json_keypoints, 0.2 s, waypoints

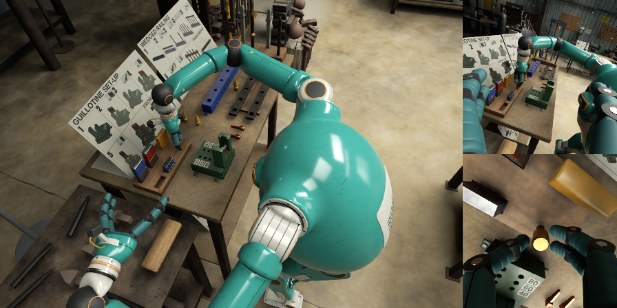R 523 -66 75, 0 0 -100, 58 -81 0, 26, tips 0 -22 145, 12 21 147, -12 21 146. L 373 313 341, 19 -98 -7, -96 -21 20, 126, tips 0 75 145, 12 -74 147, -12 -74 147. Base. Camera -15 556 982, 28 -55 -79, -93 -37 -7
{"right": {"points": [522.6, -66.0, 194.9, 509.6, -47.6, 74.9, 535.9, -84.6, 75.0], "thumb": [0.0, -22.0, 145.2], "index": [11.5, 20.7, 146.7], "middle": [-11.5, 20.6, 146.4]}, "left": {"points": [350.1, 429.9, 349.6, 303.5, 297.5, 355.6, 443.4, 327.5, 326.3], "thumb": [0.0, 75.2, 145.4], "index": [11.5, -74.1, 146.5], "middle": [-11.5, -74.1, 146.5]}, "base": [0.0, 0.0, 0.000]}

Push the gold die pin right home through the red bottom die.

{"right": {"points": [522.7, -66.0, 195.2, 511.8, -50.6, 75.2, 533.8, -81.6, 75.2], "thumb": [0.0, -18.0, 145.2], "index": [11.5, 15.7, 146.7], "middle": [-11.5, 16.7, 146.4]}}
